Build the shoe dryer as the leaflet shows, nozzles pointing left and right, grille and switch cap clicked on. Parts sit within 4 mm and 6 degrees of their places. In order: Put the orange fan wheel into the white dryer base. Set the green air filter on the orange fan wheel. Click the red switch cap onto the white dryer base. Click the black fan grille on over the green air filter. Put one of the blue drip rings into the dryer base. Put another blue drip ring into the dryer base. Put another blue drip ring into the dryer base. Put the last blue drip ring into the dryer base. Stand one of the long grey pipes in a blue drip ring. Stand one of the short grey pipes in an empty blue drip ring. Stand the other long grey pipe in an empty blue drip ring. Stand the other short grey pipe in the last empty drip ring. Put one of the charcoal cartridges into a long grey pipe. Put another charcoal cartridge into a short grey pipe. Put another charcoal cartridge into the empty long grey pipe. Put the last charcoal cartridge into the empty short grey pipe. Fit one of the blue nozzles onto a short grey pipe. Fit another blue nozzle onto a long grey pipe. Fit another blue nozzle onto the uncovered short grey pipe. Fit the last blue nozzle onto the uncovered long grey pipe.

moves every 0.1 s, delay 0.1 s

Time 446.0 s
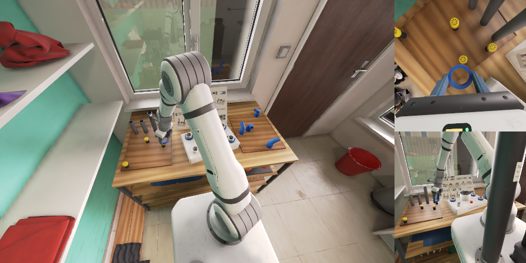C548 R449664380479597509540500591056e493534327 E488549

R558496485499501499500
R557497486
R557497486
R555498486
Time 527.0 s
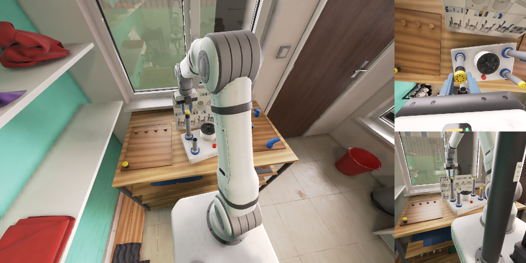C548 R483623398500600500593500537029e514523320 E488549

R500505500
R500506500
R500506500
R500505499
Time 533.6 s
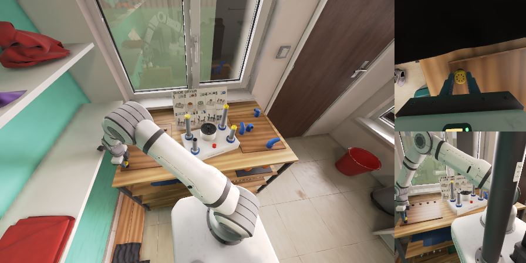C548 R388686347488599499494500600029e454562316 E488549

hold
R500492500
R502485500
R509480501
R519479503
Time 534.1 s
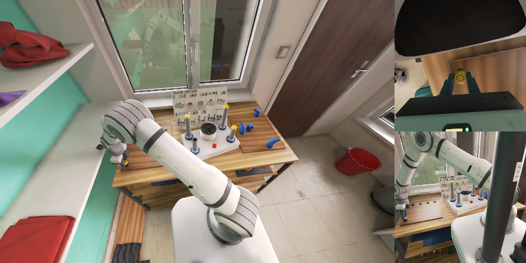C548 R388682347488599499494500600029e455560316 E488549

R534476506500501500500
R546473508500502500500
R554472510500503499500
R556473510500503499500
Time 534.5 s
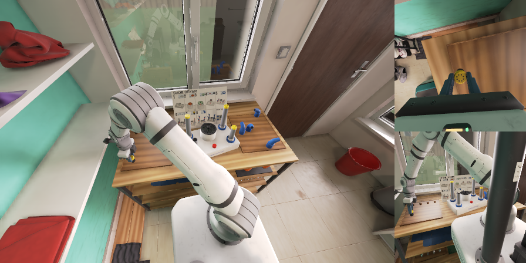C548 R404671350487599500496500600029e465548316 E488549

R557474510499503499500
R558474510499504499500
R559474511500504499500
R559474510500504500500
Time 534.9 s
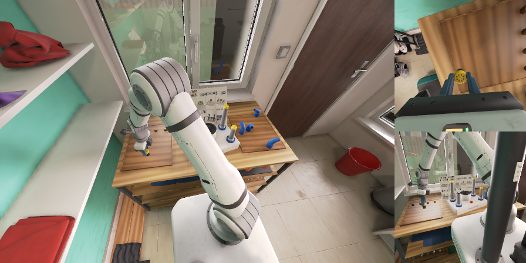C548 R428660355488599500501500600029e482534315 E488549

R558474510500504500500
R558475511500504499500
R558476511500505499500
R558476510500505499500
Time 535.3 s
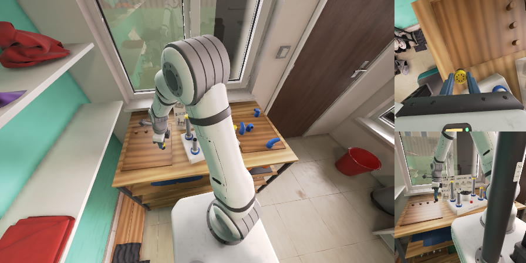C548 R452649361487599501507500600029e499524312 E488549

R558475510500504499500
R558476511500503499500
R557478511500503499500
R554481510500503499500
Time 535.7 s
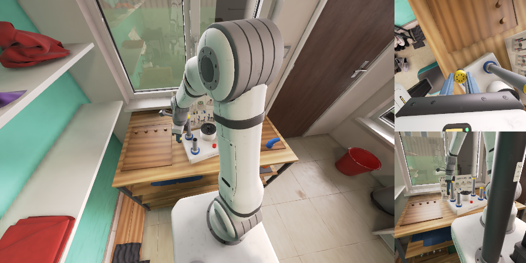C548 R477639366487599501513500599029e515517305 E488549

R545486508
R534493506500501499500
R520501504500501499500
R509507503
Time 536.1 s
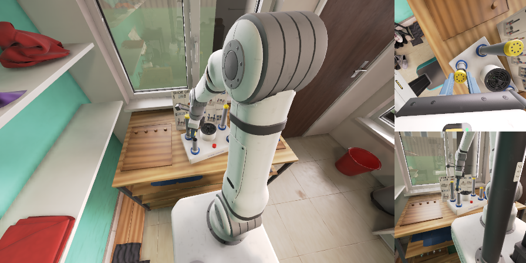C548 R494634369487599502515500599029e523515300 E488549

R502508502
R500506501
R500503500
hold
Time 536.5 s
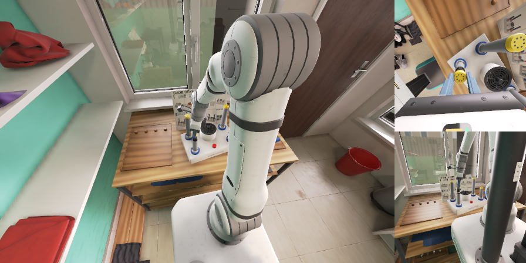C548 R495637370488599502516500599029e523515302 E488549

R500501500
hold
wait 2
R500501500
R500503500
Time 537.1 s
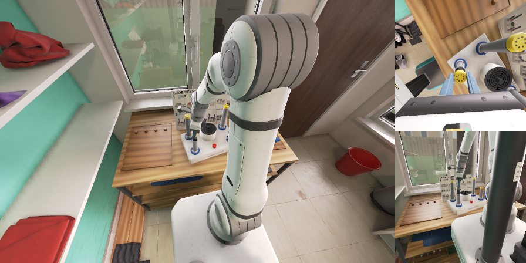C548 R495637370488599502516500599029e523515303 E488549

R500505499
R500505499
R500505499
R500506500
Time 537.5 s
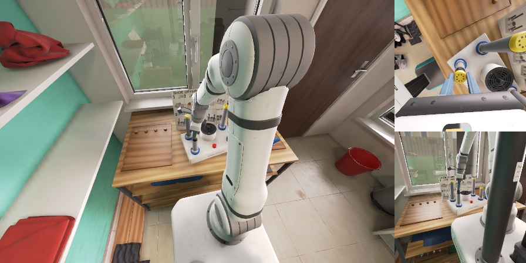C548 R495639369488599502516500599029e522516304 E488549

R500506500
R500505500
R501505499
R501505499
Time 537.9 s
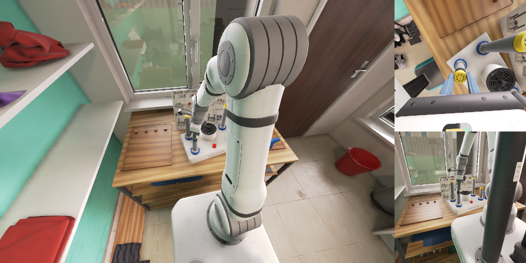C548 R495642369488599502516500599029e522516306 E488549

R500506500
R500506501
R500505500
R500505500
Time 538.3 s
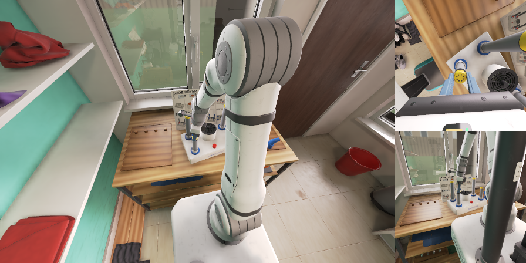C548 R495644369488599502516500599029e521517308 E488549

R500505500
R500505500
R500505500
R500504500
